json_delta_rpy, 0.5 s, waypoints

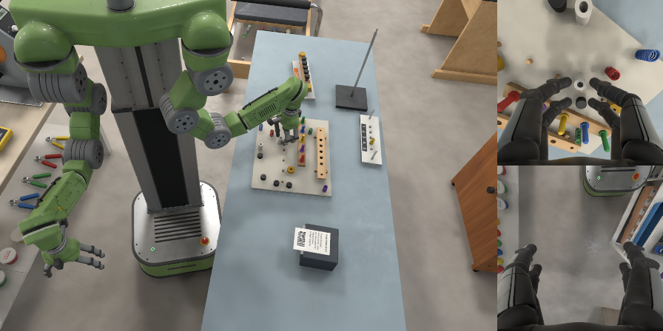R 422 -263 62, 0 0 -100, 0 100 0, 126, tips 18 -74 147, 18 74 147, -18 74 147, -18 -74 147. L 13 491 43, -1 0 -100, -97 -23 1, 26, tips 18 21 147, 18 -21 147, -18 -21 147, -18 21 146. Base. Camera 885 129 1143, -56 14 -82, 18 98 5

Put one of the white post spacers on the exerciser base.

{"right": {"position": {"x": 0.1, "y": 0.2, "z": 0.1}, "index": {"index_x": 0.0, "index_y": -0.1, "index_z": 0.0}, "middle": {"middle_x": 0.0, "middle_y": -0.1, "middle_z": 0.0}, "ring": {"ring_x": 0.0, "ring_y": 0.1, "ring_z": 0.0}}, "left": {"position": {"x": 0.2, "y": 0.0, "z": 0.3}, "rotation": {"roll": 0.2, "pitch": 0.0, "yaw": 0.0}, "grip": 0.11, "thumb": {"thumb_x": 0.0, "thumb_y": -6.5, "thumb_z": 0.0}, "index": {"index_x": 0.0, "index_y": 6.2, "index_z": 0.0}, "middle": {"middle_x": 0.0, "middle_y": 6.0, "middle_z": 0.0}, "ring": {"ring_x": 0.0, "ring_y": -5.0, "ring_z": 0.0}}, "base": {"forward": -0.3, "left": -0.5, "turn_left": 0.0}}
